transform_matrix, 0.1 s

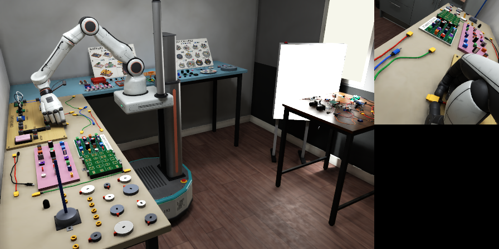R 537 143 850, -19 1 -98, -2 100 2, 2, tips 26 49 155, 26 82 157, 9 62 103, -14 57 92, -31 56 83. Base. Camera 617 1889 1516, -41 -83 -39, -89 45 -2
matrix: -0.981 -0.018 -0.194 0.537 -0.021 1.000 0.012 0.143 0.193 0.016 -0.981 0.850; gripper: 0.002; thumb: 0.026 0.049 0.155; index: 0.026 0.082 0.157; middle: 0.009 0.062 0.103; ring: -0.014 0.057 0.092; little: -0.031 0.056 0.083
base: 0.000 0.000 0.000

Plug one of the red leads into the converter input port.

matrix: -0.981 -0.021 -0.195 0.538 -0.027 0.999 0.025 0.145 0.194 0.029 -0.980 0.848; gripper: 0.000; thumb: 0.027 0.066 0.146; index: 0.030 0.065 0.147; middle: 0.009 0.062 0.098; ring: -0.014 0.058 0.088; little: -0.030 0.056 0.080
